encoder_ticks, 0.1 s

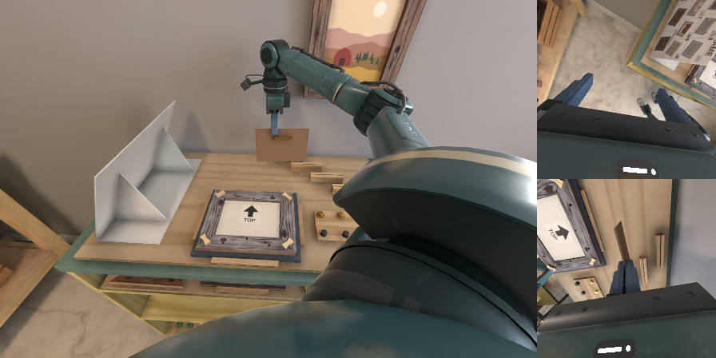R joints 80 63 -65 70 82 -106 -39, 489 -486 202, -4 3 -100, 70 -72 -5, 2. L joints 112 35 -79 59 97 -99 -6, 596 253 415, 29 -19 -94, -56 -83 -1, 110. Torso joints 447. Base. Head -45 42. Camera 89 -59 521, 52 -53 -67, -71 -71 0
2956,2769,1313,2849,2982,844,1607,2,3322,2449,1144,2722,3146,920,1975,110,447,0,0,2048,1535,2527

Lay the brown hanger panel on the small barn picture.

2927,2764,1328,2941,3032,824,1688,0,3321,2450,1144,2722,3146,921,1975,110,447,0,0,2048,1537,2527
